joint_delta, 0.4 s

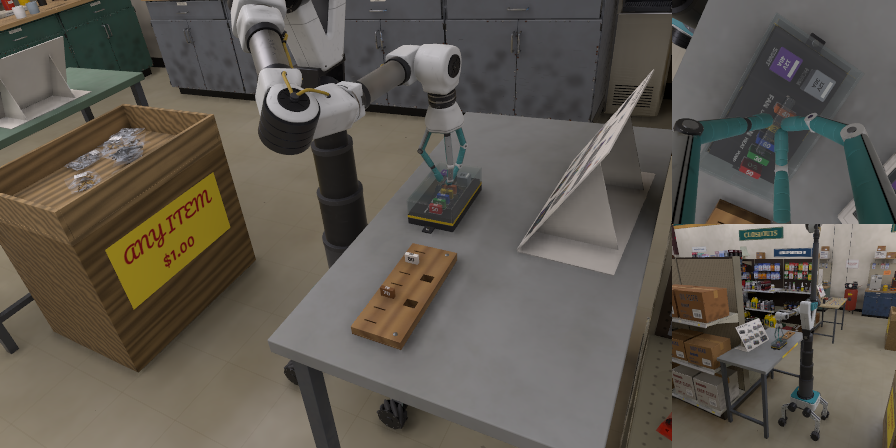R joints 57 46 -85 130 60 -86 80, 404 -93 959, 1 8 -100, 100 5 1, 9, tips 0 -21 198, 6 0 199, -6 0 199. Torso joints 531. Base. Camera 883 -1144 1636, -52 65 -55, 83 54 -15

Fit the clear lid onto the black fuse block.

R499501500500496502500497t500502502i504506501m497506500
